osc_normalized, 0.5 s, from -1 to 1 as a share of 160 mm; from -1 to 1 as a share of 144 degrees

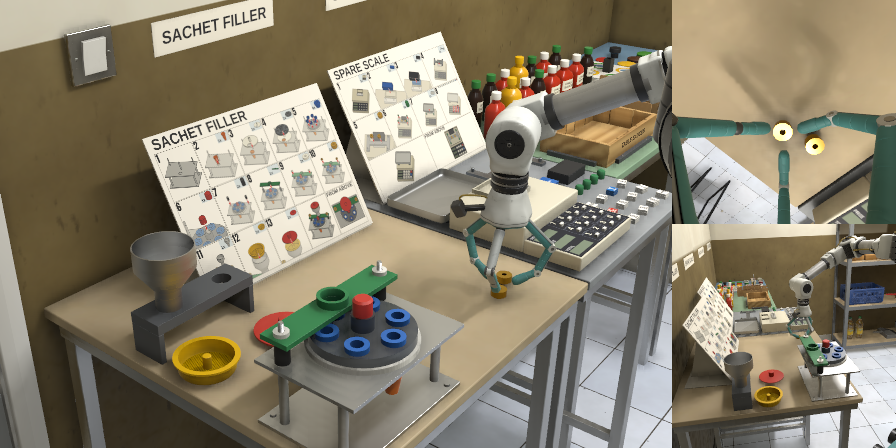R 214 -597 1, 0 -1 -100, -24 -97 0, 40, tips 0 -26 167, 23 13 168, -23 13 167. Base. Camera 262 724 776, 16 -88 -44, -98 -17 -1

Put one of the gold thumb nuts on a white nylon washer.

[0.006, 0.006, -0.098, 0.000, 0.000, 0.000, 0.73, 0.000, 0.062, 0.000, -0.047, -0.028, 0.000, 0.047, -0.022, 0.000, 0.000, 0.000, 0.000]
